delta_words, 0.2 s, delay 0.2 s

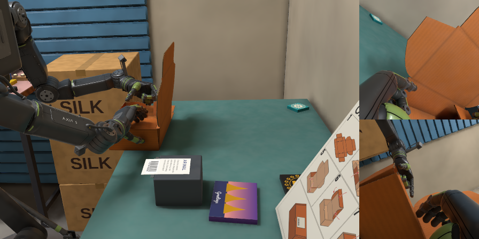R -146 448 1035, 52 63 58, -16 -59 79, 60, tips 15 9 124, 21 85 125, 4 84 125, -13 85 122, -27 87 109. L -150 428 1270, 3 19 -98, -100 -2 -4, 71, tips 15 13 123, 16 -104 124, 6 -44 74, -10 -40 66, -21 -39 60. Base. Camera 1297, -2 38 93, 100 5 0

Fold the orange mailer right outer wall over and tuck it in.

R down 1 tipaway 0 close 1t500500500i500498500m500500500r500500500l500500500 L right 1 down 13 near 1 tipaway 0 close 1i501498499m500500500r500500500l500500500 B500500500
